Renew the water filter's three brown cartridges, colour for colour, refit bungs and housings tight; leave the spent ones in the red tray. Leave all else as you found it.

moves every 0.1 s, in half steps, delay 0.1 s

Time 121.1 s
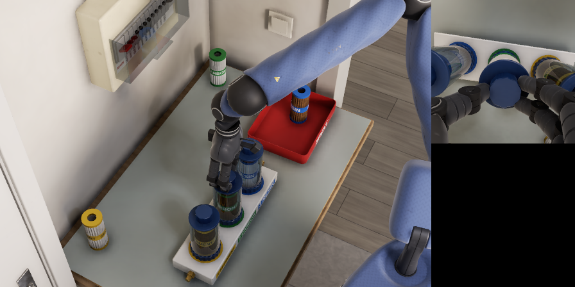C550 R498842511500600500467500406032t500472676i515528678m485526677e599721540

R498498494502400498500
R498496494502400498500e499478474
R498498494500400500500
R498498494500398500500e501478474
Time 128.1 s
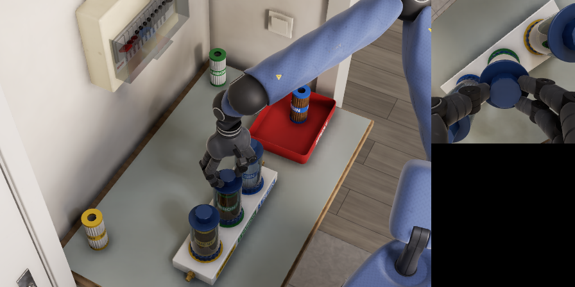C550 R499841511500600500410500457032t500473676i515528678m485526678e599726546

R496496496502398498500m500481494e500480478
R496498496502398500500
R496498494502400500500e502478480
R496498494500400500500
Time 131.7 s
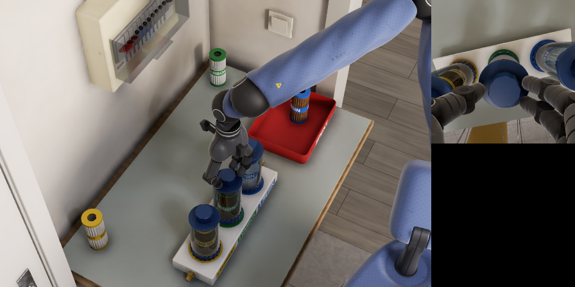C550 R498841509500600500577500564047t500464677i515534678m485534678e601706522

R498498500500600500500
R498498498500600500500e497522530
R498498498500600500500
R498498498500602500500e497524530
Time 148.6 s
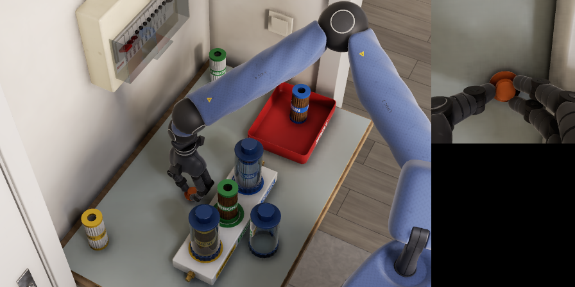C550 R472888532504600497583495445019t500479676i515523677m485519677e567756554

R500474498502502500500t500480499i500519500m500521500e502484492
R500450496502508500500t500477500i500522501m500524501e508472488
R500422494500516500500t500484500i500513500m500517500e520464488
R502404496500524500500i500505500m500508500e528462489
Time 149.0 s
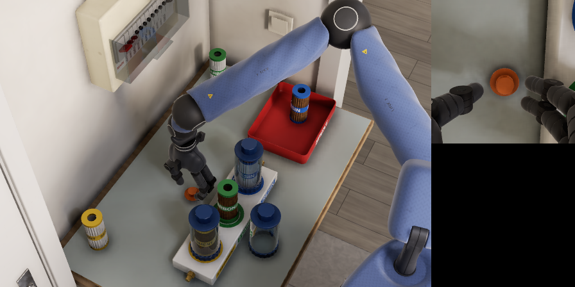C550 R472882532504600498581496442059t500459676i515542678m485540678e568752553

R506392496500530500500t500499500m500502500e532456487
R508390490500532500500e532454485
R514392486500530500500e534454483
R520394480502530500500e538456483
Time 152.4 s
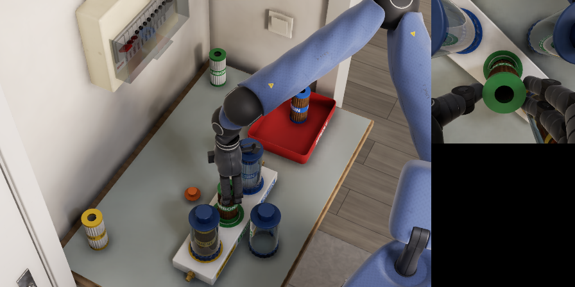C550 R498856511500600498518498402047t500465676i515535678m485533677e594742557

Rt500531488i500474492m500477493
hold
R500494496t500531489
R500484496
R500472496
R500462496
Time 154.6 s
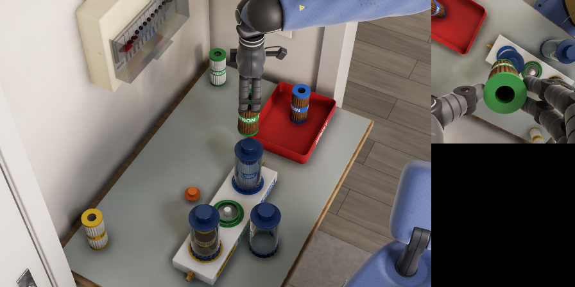C550 R513804547499600497496497400044t500467676i515535678m485533677e624709532

R540540589502510498500e523528536
R538544589502508500500e521530536
R536546589502508500500
R536546589502510500500
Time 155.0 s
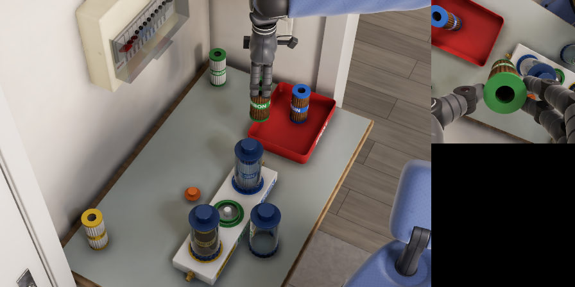C550 R522813566499600497490497401044t500467676i515535678m485533677e629715539

R538548587502510500500
R538550587502510500500e513534536
R536552583502510500500e513544544
R534558579502508500500e511552548
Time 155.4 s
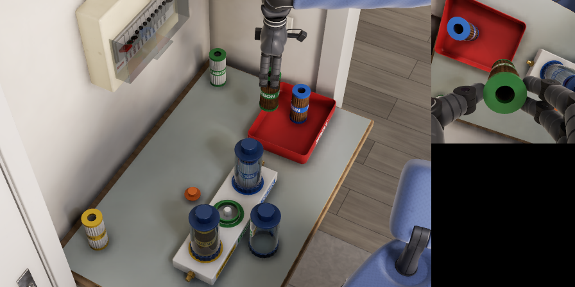C550 R530825585499600497482497402044t500467676i515535678m485533677e633722546

R532566575502508500500e509552546
R523572554502510500500e505546540
R513574530504510500500
R504570510504510500500
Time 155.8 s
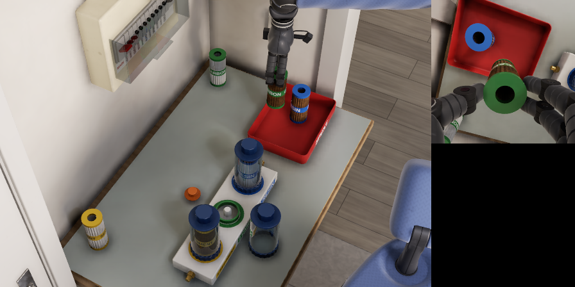C550 R536839599499600497476497403044t500467676i515535678m485533677e636731555

R500560502502508500500
R500534496
R500508496500502500500
hold
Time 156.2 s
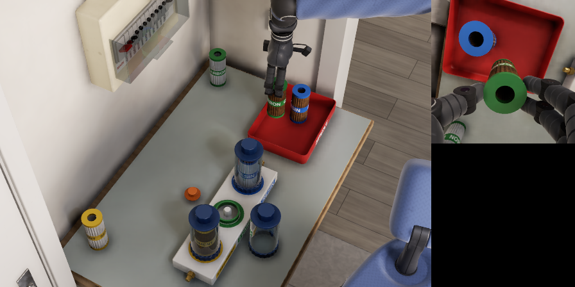C550 R536850601499600498471498404044t500467676i515535678m485533677e636738560

hold
hold
hold
R498524498
R496550498
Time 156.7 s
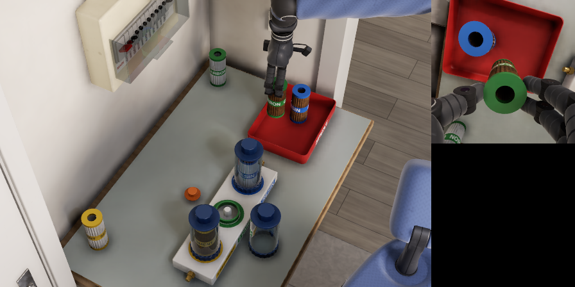C550 R536850601499600498471498404044t500467676i515535678m485533677e637738560

R498562498e501554536
R498554498e507556536
R500540496
R500524496
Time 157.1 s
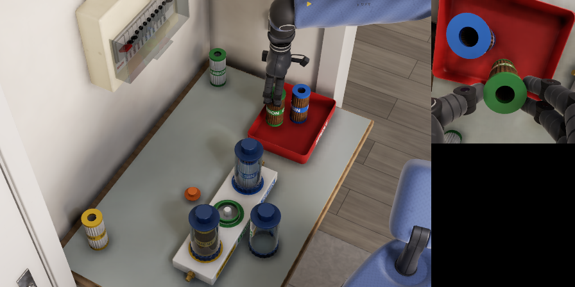C550 R536862601499600498471497404044t500467676i515535678m485533677e637747566

R500508494
Rt500529489
R500498498
hold
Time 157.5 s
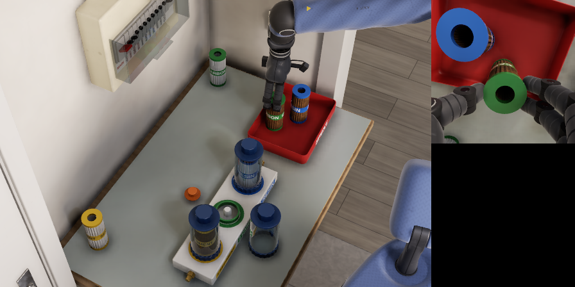C550 R536866600499600498471498404044t500467676i515535678m485533677e637749567

Rt500523493i500480495m500483496
Rt500508498i500493499m500494499
R500498496500498500500t500499500i500501500m500501500
Rt500498500i500502500m500502500
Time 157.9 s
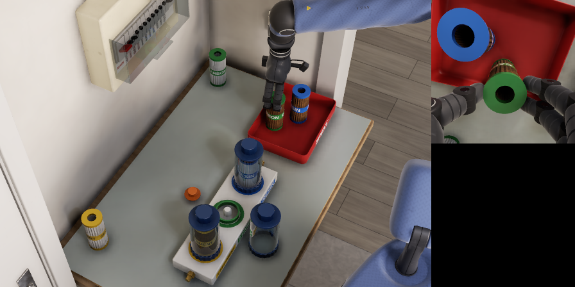C550 R536866601499600498471498404046t500466676i515535678m485533677e637749567

R500498498500500500500t500497500i500503500m500503500
Rt500497500i500504500m500504500
R500494498t500491500i500508500m500509500
R500474496i500506500
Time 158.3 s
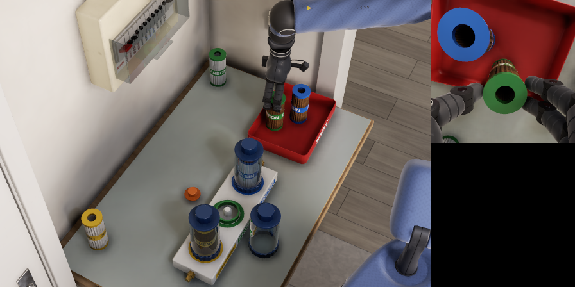C550 R536866601499600497471497404053t500462676i515539678m485537677e637749568

R498454498502502502500i500503500m500505500
R492450506504510506500
R480456518504518512500
R461468543504522514500e498510506
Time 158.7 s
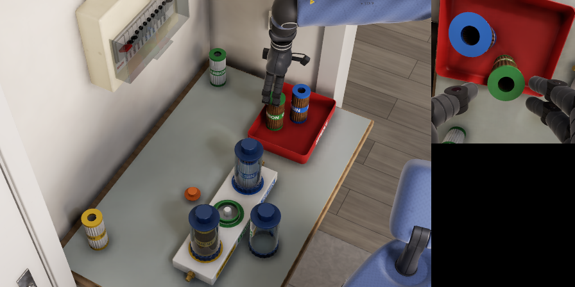C550 R535858602496600499467498406066t500455676i515543678m485543677e639747566

R443478563506524516500e478516510
R429488573508526516500t500500501m500501501e466522515
R428492575510526516500e464528519
R430494577510526516500e462530519
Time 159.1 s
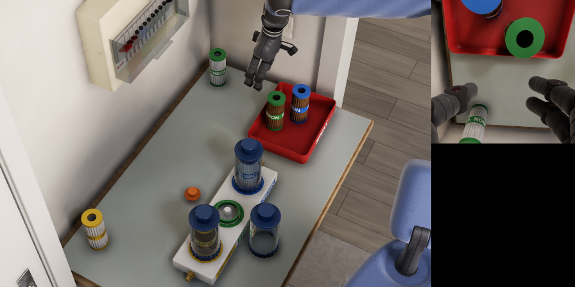C550 R523854616486599505451497413066t500455676i515543678m485544678e635749567

R432494577512526516500e460532517
R430496577512526516500e456532515
R430498575514526516500e452532515
R428496575514526516500e446532513
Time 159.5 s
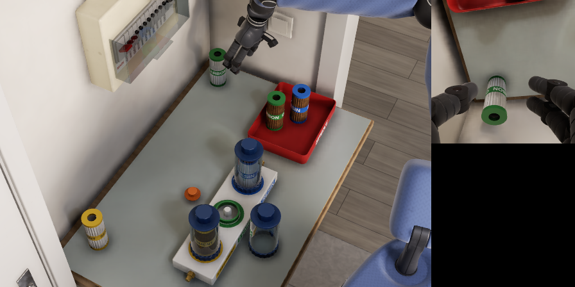C550 R509854633478596515436497424066t500455677i515543678m485544678e626754570

R431498573514526516500e444534513
R439496561516524514500
R455498545516524512500
R474496523512516508500
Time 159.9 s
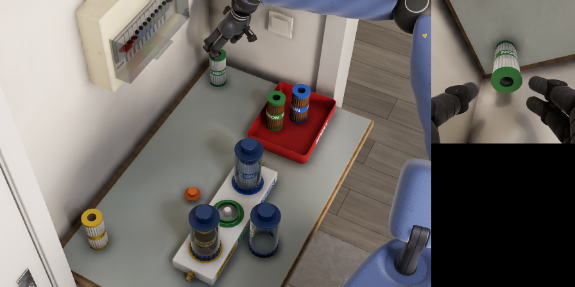C550 R495854649474592528423498436066t500455677i515543678m485544678e615759572

hold
hold
hold
R494518494
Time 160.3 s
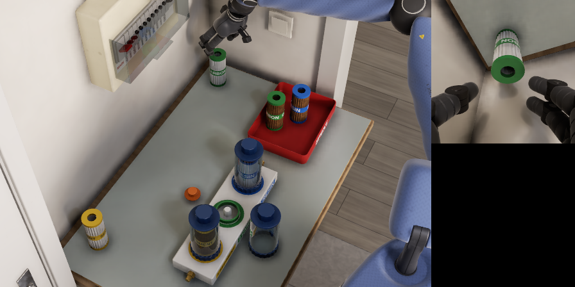C550 R494854651473591533420498440066t500455677i515543678m485544678e613761573

R490540492
R492554492
R498552494e496530512
R500540496e498524510
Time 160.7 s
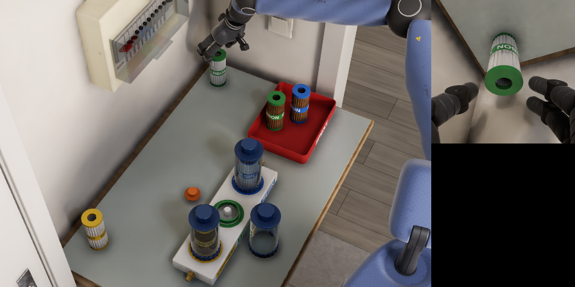C550 R492862650473591533420498440066t500455677i515543678m485544678e612764574

R500524496e498520508
R500510496e496516506
Re496512504
hold
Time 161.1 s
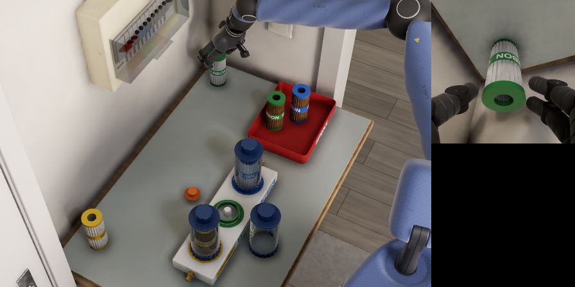C550 R492868650473590533420498440066t500455677i515543678m485544678e612767576

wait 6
Rt500509500i500492500m500491500
Rt500512500i500488500m500488500
Rt500512500i500488500m500488500
Rt500505499i500497500m500496499
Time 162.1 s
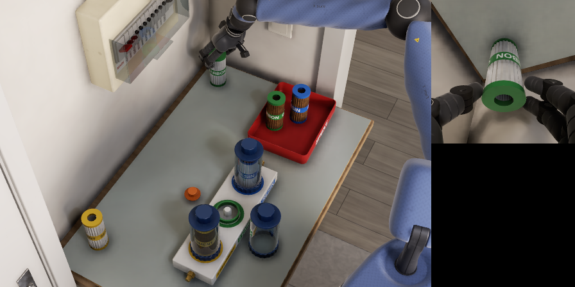C550 R492868650473590533420498440050t500463677i515536678m485536679e613767576

Rt500514496i500490498m500491498
R500496498t500525491i500481495m500482495
R498486496t500530489i500477493m500478493
R498468492t500528490m500478493
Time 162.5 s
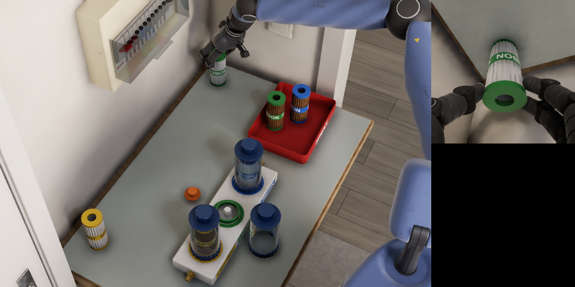C550 R492868650473591533420498440046t500466676i515535678m485534678e612767576

R489456474t500529490i500475493m500476493
R477454442t500528490e492476486
R464462415i500476493m500477493e484474484
R458468401e480478486
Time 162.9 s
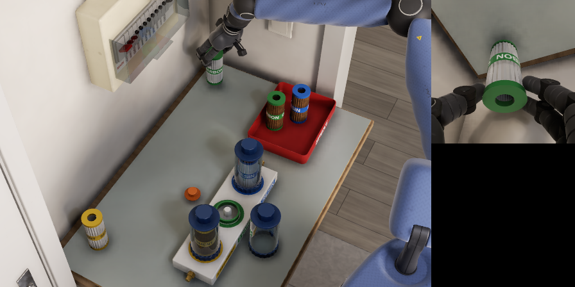C550 R489860643473590533420498440045t500466676i515534678m485533678e612763574

R456476397e474482487
R454480393e470482485
R454482391e468484485
R454482391e466482483
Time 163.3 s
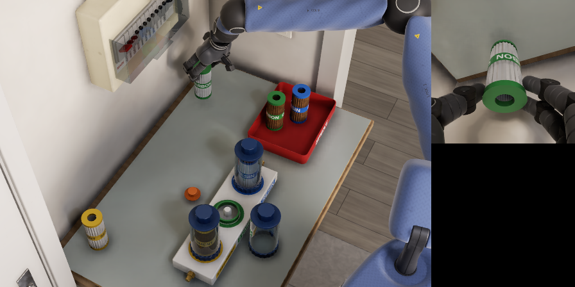C550 R480856621473590534420498440045t500466676i515534678m485533678e608757570

R458482391e466482483
R464482389e468484483
R474482387e474482483
R482484386e478480480
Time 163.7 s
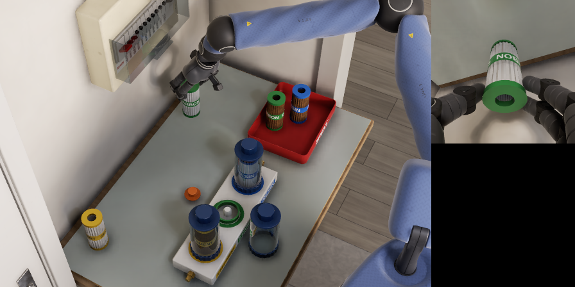C550 R471853599473590534420498440045t500466676i515534678m485533678e601752566

R490482396500492500500e492482486
R496486418498478500500e512490498
R501488436498466500500
R507490446498462500500
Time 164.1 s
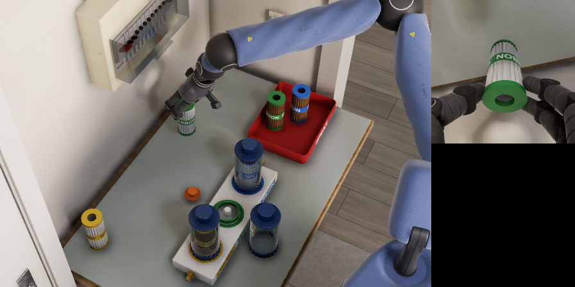C550 R469850579470590531426498433045t500466676i515534678m485533678e599748563

R507490446500460500500
R509490446500460500500
R511490444498460500500e536502509
R513490446498462498500
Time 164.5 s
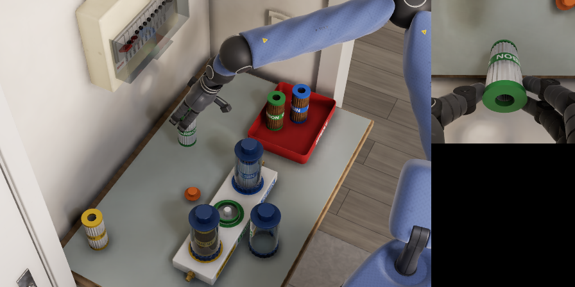C550 R470849568462590521448498414045t500466676i515534678m485533678e606748564

R515488448500462498500
R517490448500460500500
R519490450498460500500
R523490450498462500500
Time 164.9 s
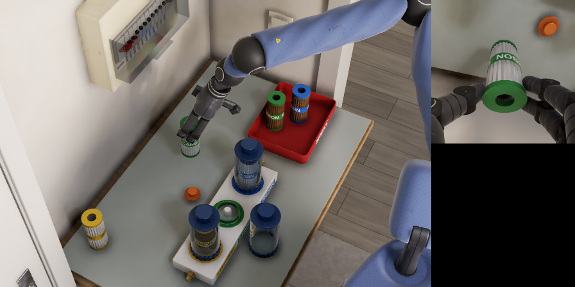C550 R474847557458590510474499403045t500466676i515534678m485533678e613747565

R521490450500462500500e532504505
R523490448500460500500e530502503
R525490449500460498500e528504505
R527490451498462498500e526506505
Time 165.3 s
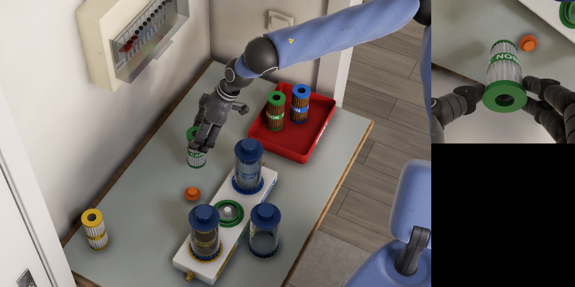C550 R478846546457590498503499400045t500466676i515534678m485533678e620747566

R525492453498462500500e524506506
R525492451500460500500e522504504
R527492451500460498500e516502502
R525490451500462498500e514502502
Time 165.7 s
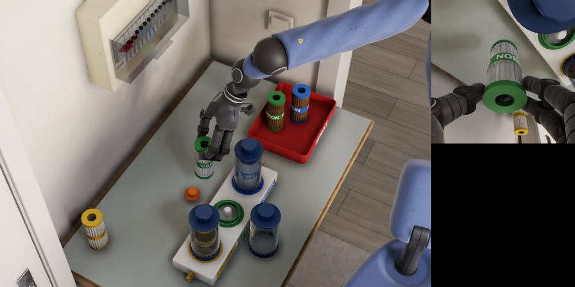C550 R484845536460590486531499405045t500466676i515534678m485533678e625747566

R525490451498462500500e512500500
R527492451498460500500
R527494451500460498500
R525494451500462498500
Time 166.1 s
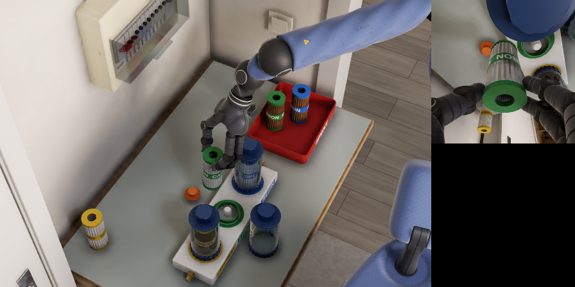C550 R490843526465590475556498417045t500466676i515534678m485533678e627746566

R523494452500462500500
R525494451500462500500
R523494456500460498500e490488492
R519496460500460498500e484486490
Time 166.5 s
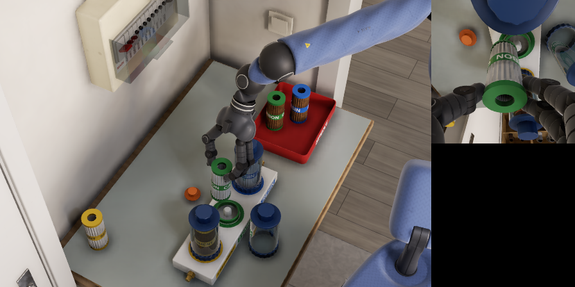C550 R495843516474591467577499436045t500466676i515534678m485533678e627745565

R513500470500462498500e480488490
R508504478500462500500e474490493
R504510488500462500500e468490491
R500516494500460498500e460492491
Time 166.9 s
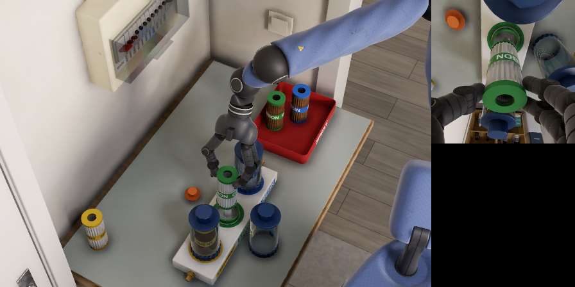C550 R498843511484591461592499460045t500466676i515534678m485533678e622742563

R498522496500460498500e454492487
R496520496500462500500e452488485
R498514496500472500500e464488487
R500504498500486500500
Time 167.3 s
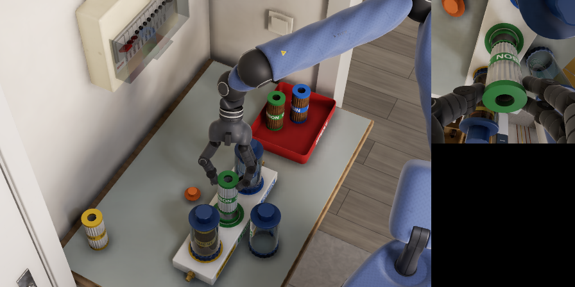C550 R498848511496590458599498487045t500466676i515534678m485533678e613739560

hold
hold
hold
R498498496
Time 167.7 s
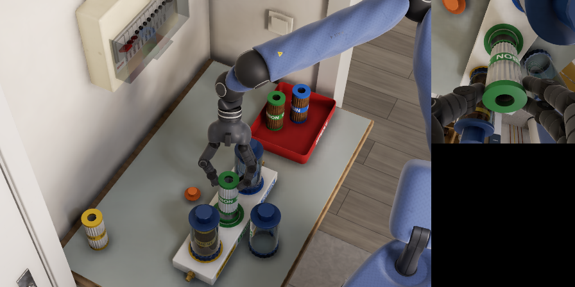C550 R498849511497590457599498490045t500466676i515534678m485533678e611738559

Rt500527491i500476492m500478494
R498500494
hold
hold
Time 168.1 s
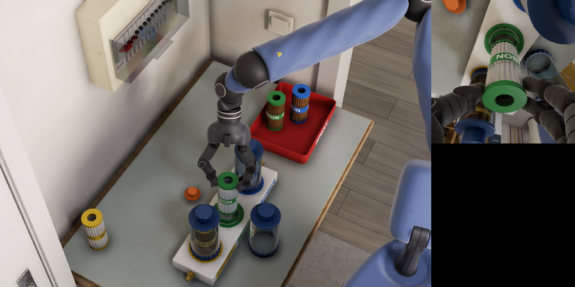C550 R498849511497590457599498490045t500466676i515534678m485533678e611738559

hold
R498512500
R498526500
R500530500
R500526498
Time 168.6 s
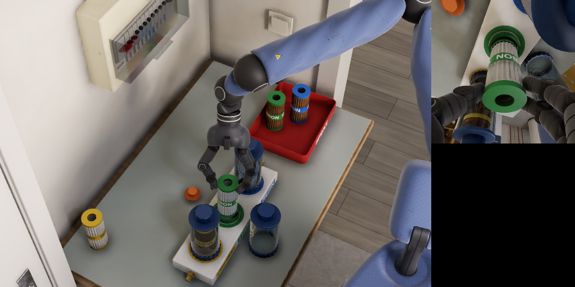C550 R498853511498590457599498490045t500466676i515534678m485533678e610740560

R500522498
R500528496
R500532496
R500534496t500528491i500475493m500478494
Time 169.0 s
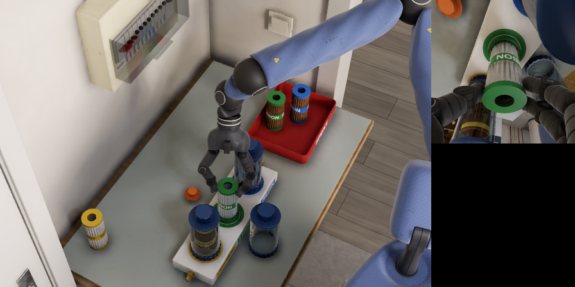C550 R498857511497590457599498490045t500466676i515534677m485533678e609742561

R500524496
R502518498t500530489i500476494m500477493
R502508498
R502498498
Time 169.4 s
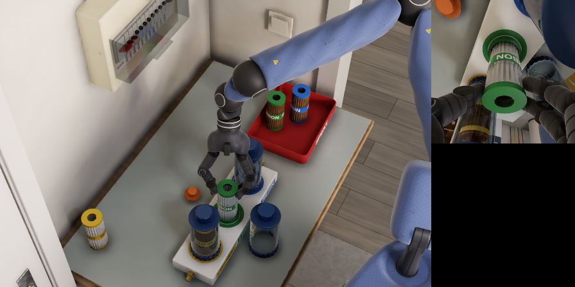C550 R498858511497590457599498490045t500466676i515534677m485533677e608743562

R502496498
hold
hold
R500498496502498500500t500516495i500488497m500488497
